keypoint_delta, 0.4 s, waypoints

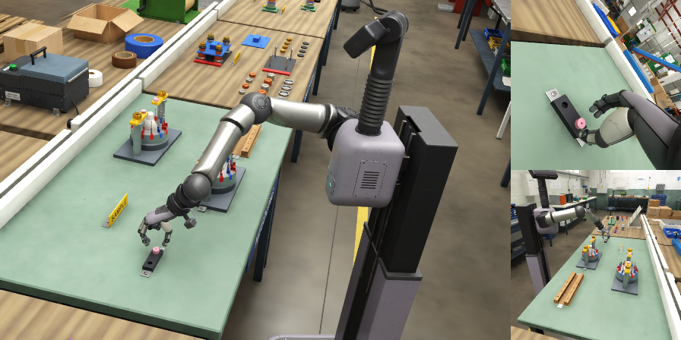R -157 949 1179, 0 100 0, -100 0 3, 32, tips 13 17 105, 20 62 105, 5 62 106, -8 34 56. Base. Camera 1000, 6 51 86, 99 -11 0

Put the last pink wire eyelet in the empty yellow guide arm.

R500521498504499499495499500t500500500i500500500m500500500r500500499
